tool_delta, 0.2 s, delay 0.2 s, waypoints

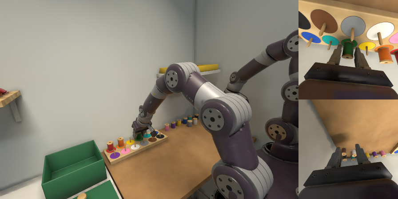R 414 312 781, -19 94 29, -82 1 -57, 44. L -88 397 725, -29 83 47, -85 0 -52, 41. Base. Camera 1246, -2 25 97, 100 7 0

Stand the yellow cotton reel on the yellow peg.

R500499500500500500500 L494497467500500501500 B500500500
